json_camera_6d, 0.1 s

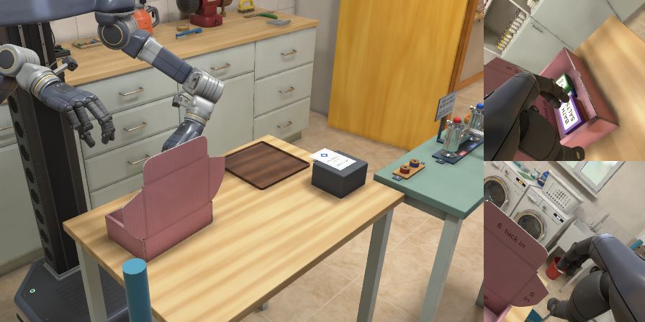R -301 -48 1006, 37 90 24, 79 -16 -60, 41, tips 15 19 125, 24 74 126, 6 75 126, -10 40 66, -22 39 59. L -162 34 1258, 6 95 31, 67 -27 69, 64, tips 15 -7 124, 24 -86 126, 6 -86 126, -10 -40 66, -21 -39 59. Base. Camera 741, 1 -88 -48
{"right": {"position": [-0.301, -0.048, 1.006], "rotation": [0.498, -0.408, 0.765, 0.786, -0.160, -0.597], "gripper": 0.041, "thumb": [0.015, 0.019, 0.125], "index": [0.024, 0.074, 0.126], "middle": [0.006, 0.075, 0.126], "ring": [-0.010, 0.040, 0.066], "little": [-0.022, 0.039, 0.059]}, "left": {"position": [-0.162, 0.034, 1.258], "rotation": [-0.741, -0.167, 0.650, 0.668, -0.271, 0.693], "gripper": 0.064, "thumb": [0.015, -0.007, 0.124], "index": [0.024, -0.086, 0.126], "middle": [0.006, -0.086, 0.126], "ring": [-0.010, -0.040, 0.066], "little": [-0.021, -0.039, 0.059]}, "base": [0.000, 0.000, 0.000]}

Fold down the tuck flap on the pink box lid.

{"right": {"position": [-0.249, -0.054, 1.006], "rotation": [0.569, -0.388, 0.725, 0.735, -0.156, -0.660], "gripper": 0.041, "thumb": [0.015, 0.018, 0.125], "index": [0.024, 0.075, 0.126], "middle": [0.006, 0.075, 0.126], "ring": [-0.010, 0.040, 0.067], "little": [-0.021, 0.039, 0.059]}, "left": {"position": [-0.163, 0.033, 1.259], "rotation": [-0.743, -0.166, 0.649, 0.667, -0.273, 0.694], "gripper": 0.064, "thumb": [0.015, -0.007, 0.124], "index": [0.024, -0.086, 0.126], "middle": [0.006, -0.086, 0.126], "ring": [-0.010, -0.040, 0.065], "little": [-0.021, -0.039, 0.060]}, "base": [0.000, 0.000, 0.000]}
